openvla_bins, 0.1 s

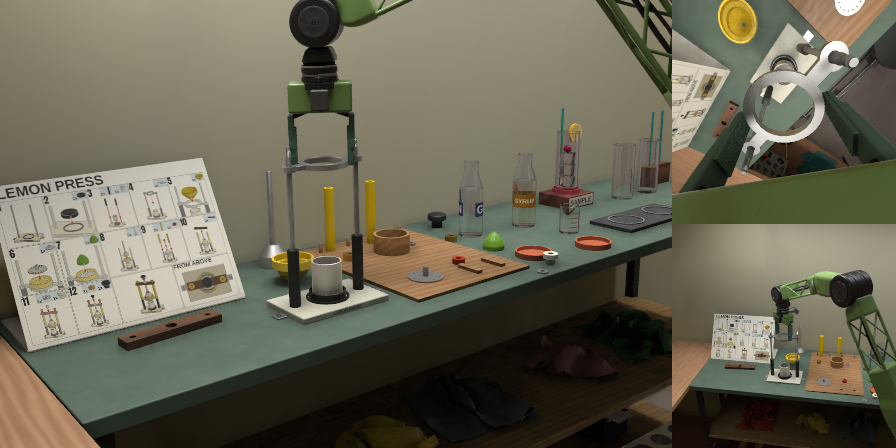R -24 -116 1461, 3 97 26, 100 -3 -3, 90. Base. Camera 536, -3 -97 -25

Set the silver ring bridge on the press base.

129 144 132 127 128 128 202 128 128 128
